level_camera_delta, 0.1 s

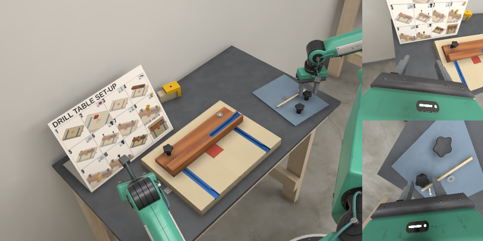R 456 1145 1234, 0 100 0, -100 0 -10, 50. L -219 994 707, -30 67 68, 92 2 38, 70. Base. Camera 2013, -5 72 69, 100 7 0

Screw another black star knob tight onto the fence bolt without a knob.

R501505499 L500500500 B500500500
